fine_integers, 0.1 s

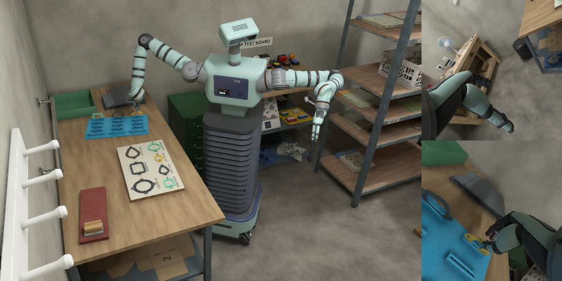R 75 -592 66, -11 -5 -99, -89 -44 12, 12, tips 12 28 105, 17 52 105, 3 52 105. L 322 458 224, 0 0 -100, -100 0 0, 81, tips 13 10 103, 18 -89 104, 3 -89 105. Base. Camera 1857 388 1126, -81 -23 -54, -28 96 1
7454,-59193,6554,25798,-16027,-936,1165,1232,2756,10465,1733,5181,10546,346,5182,10516,32189,45816,22372,22196,-22227,-37,8060,1268,1031,10332,1784,-8899,10428,342,-8948,10526,0,0,0

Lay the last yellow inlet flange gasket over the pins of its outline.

7497,-59239,6245,25795,-16032,-935,984,1236,3053,10467,1735,4883,10545,345,4935,10514,32198,45829,22380,22189,-22220,-27,8060,1268,1031,10332,1784,-8899,10428,342,-8948,10526,-6,-11,-1
